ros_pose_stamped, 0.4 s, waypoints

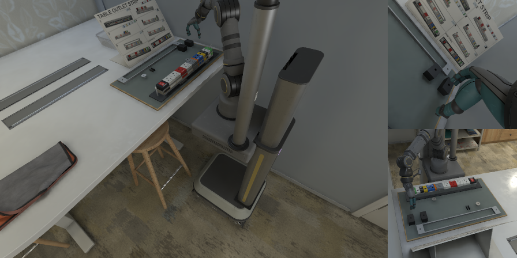R 495 -294 1095, -1 -8 -100, 100 0 -1, 64, tips 12 1 104, 18 77 105, 3 77 105. Base. Camera -219 618 1607, 42 -48 -77, -80 -59 -6
pose: {position: {x: 0.4954, y: -0.2938, z: 1.0948}, orientation: {x: 0.707, y: 0.707, z: -0.031, w: 0.023}}
gripper: {position: 0.0638}
thumb: {thumb_x: 0.0123, thumb_y: 0.0008, thumb_z: 0.1044}
index: {index_x: 0.0178, index_y: 0.0772, index_z: 0.1053}
middle: {middle_x: 0.0033, middle_y: 0.0772, middle_z: 0.1054}
base: {forward: 0.0000, left: 0.0000, turn_left: 0.000}

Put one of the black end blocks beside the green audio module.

pose: {position: {x: 0.5567, y: -0.3109, z: 1.0802}, orientation: {x: 0.706, y: 0.706, z: -0.046, w: 0.043}}
gripper: {position: 0.0630}
thumb: {thumb_x: 0.0124, thumb_y: 0.0011, thumb_z: 0.1045}
index: {index_x: 0.0178, index_y: 0.0779, index_z: 0.1052}
base: {forward: 0.0002, left: -0.0002, turn_left: 0.000}
